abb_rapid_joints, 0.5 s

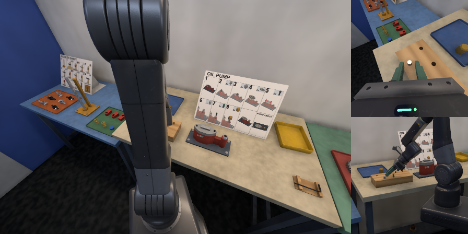R joints 15 19 118 85 29 66, 450 2 940, 66 32 -68, 44 -90 0, 30. Torso joints 432. Camera -90 -21 1477, 70 -18 -69, -25 -97 0
MoveAbsJ [14.6,19.1,118.5,85.0,28.5,65.7], vmax, fine, tool0;
g_MoveTo 29.6;
Set_torso [431.8];

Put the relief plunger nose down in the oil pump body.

MoveAbsJ [13.6,23.2,117.1,90.8,27.9,60.0], vmax, fine, tool0;
